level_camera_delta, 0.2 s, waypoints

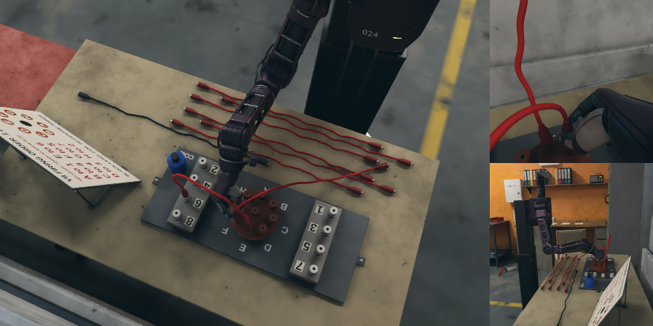R -28 1056 340, 42 72 -55, -82 5 -56, 4, tips 13 27 104, 14 50 105, 6 38 53, -8 36 47, -18 35 42. Base. Camera 1178, 0 91 41, 100 1 0

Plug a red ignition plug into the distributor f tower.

R500507500501500501496t504525489i504475487m500500500r500499500l500500500 B500500500
